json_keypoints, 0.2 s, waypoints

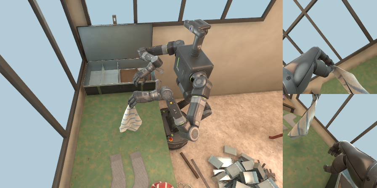R 403 6 1059, 33 12 -94, 88 33 35, 44, tips 15 17 124, 21 76 125, 4 77 125, -12 77 121, -28 79 110. L 509 278 1201, 64 -6 -77, -76 6 -64, 0, tips 14 -37 123, 21 -48 125, 5 -48 126, -12 -47 122, -27 -49 109. Base. Camera 551 821 1933, -12 -63 -77, -98 20 0
{"right": {"points": [364.1, -8.0, 1171.2, 375.2, -4.7, 1047.5, 431.5, 16.5, 1069.8], "thumb": [15.2, 17.3, 124.3], "index": [20.9, 76.1, 125.3], "middle": [3.8, 76.8, 125.4], "ring": [-12.1, 76.9, 121.4], "little": [-27.9, 78.6, 109.6]}, "left": {"points": [432.4, 285.0, 1293.2, 501.5, 278.7, 1194.8, 516.8, 277.5, 1207.7], "thumb": [14.0, -36.9, 122.5], "index": [21.4, -47.9, 124.9], "middle": [4.8, -47.8, 126.0], "ring": [-12.3, -47.0, 121.9], "little": [-27.4, -48.9, 109.3]}, "base": [0.0, 0.0, 0.000]}

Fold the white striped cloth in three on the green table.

{"right": {"points": [364.3, -7.4, 1171.0, 375.3, -4.2, 1047.3, 431.8, 17.1, 1069.6], "thumb": [14.9, 17.1, 124.5], "index": [20.7, 75.8, 125.2], "middle": [3.8, 76.7, 125.5], "ring": [-12.0, 76.9, 121.4], "little": [-27.7, 79.2, 109.0]}, "left": {"points": [432.5, 285.4, 1293.1, 501.5, 278.9, 1194.7, 516.8, 277.7, 1207.5], "thumb": [19.8, -69.2, 105.9], "index": [18.1, -27.0, 113.7], "middle": [5.0, -35.7, 118.8], "little": [-27.5, -49.4, 109.3]}, "base": [-6.8, -1.2, -0.061]}
